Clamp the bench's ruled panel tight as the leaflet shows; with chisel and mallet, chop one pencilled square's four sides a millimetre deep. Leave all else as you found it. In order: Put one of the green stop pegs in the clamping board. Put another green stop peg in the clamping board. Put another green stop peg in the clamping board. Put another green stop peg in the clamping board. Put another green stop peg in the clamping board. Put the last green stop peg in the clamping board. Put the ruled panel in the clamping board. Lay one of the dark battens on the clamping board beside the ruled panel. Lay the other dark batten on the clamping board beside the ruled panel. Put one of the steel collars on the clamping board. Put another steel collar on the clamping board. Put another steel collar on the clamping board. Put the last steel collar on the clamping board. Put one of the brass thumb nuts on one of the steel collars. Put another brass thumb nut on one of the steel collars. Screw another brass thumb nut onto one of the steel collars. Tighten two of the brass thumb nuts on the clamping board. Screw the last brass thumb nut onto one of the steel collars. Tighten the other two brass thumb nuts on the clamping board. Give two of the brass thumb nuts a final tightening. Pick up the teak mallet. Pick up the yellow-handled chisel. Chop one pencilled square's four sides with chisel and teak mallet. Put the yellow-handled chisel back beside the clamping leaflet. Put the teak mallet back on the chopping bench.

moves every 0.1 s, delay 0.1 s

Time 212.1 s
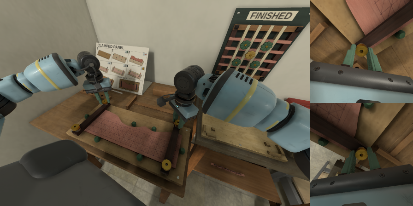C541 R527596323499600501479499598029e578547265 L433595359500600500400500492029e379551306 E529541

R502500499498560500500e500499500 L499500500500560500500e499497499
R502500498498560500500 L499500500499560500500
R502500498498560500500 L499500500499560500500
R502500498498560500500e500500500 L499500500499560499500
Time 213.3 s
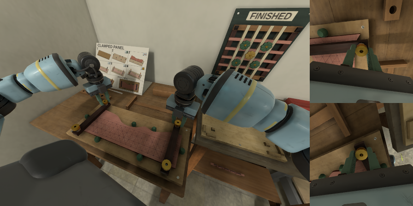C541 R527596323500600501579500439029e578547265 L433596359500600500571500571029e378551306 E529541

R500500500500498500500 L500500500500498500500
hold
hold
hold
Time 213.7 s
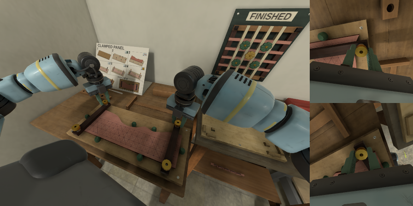C541 R527596323500600501580500440029e578548265 L433596360500600500570500571029e379551306 E529541

hold
R500500500500516500500 L501500499500515500500
R500500500500532500500 L501500499500531500500
R500500500500539500500e500498500 L500500499500539500500
R500500500500537500500 L500500500499537500500
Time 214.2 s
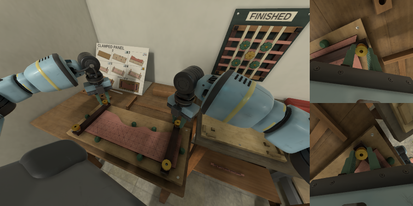C541 R527596323500600501553500415029e578548265 L433596359500600501591500542029e378551306 E529541

R500500500500523500500 L500500500499524500500
R500500500500509500500
L500500500500503500500
hold
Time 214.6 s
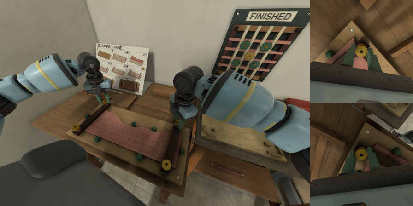C541 R527597323501600501536500407028e578548265 L433596359500600500597500524029e379551306 E529541

R500500500500501500510 L500500500500502500510
hold
hold
hold
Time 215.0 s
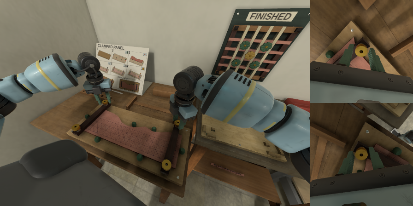C541 R527597323501600501535500406038e578548265 L433596359500600500597500522039e379551306 E529541

R500498500 L501498500
R503488500500499500500 L503486500
R509478499500496500500 L508475502500498500518
R524477496500487500500 L524476505501494500500
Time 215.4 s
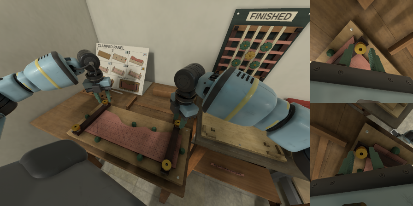C541 R529592323501600501537501407038e579546265 L435591360500600500597500523052e380551307 E529541

R540483494500478500500 L542484508501491500500
R550486493500473500500e535492482 L552492510501489501500e537502529
R552487492500472500528e535492480 L553497510501488501500
R552489492500472500500e532494480 L552499510501488500500
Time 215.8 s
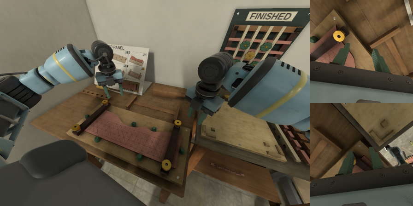C542 R548585320500600501568501427041e593542257 L455586363499600502593500538057e395552319 E529541

R552491492500472500500 L551500510501489500500
R553493492499472500500 L551501510501489501500e543494519
R554494492500471500500 L552500510501489501500e546491517
R553494492500471499500 L552499510501489500500e548494514
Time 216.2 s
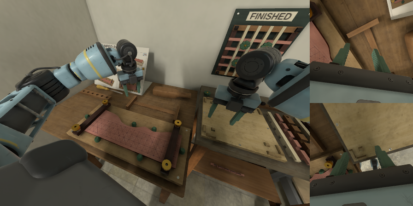C541 R568582317500600501590501456066e602541250 L474586367498600502586501551057e409551326 E529541

R553494492500472499500 L552500510502489500500
R553494492500472500500 L551502510502488500500
R553495492500472500500 L551503510501488500500
R553496492500471499500 L551507510501489500500
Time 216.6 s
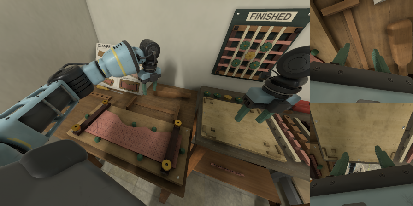C541 R591579313499600501600501497066e612541241 L497586371497600503575500566057e431549331 E529541

R553496492500471499500e511495486 L549512509501489501500
R554497492500471499500e510494486 L540514508501491501500
R554498492500472499500 L529513506502493500500
R553500492500472500500 L515508503
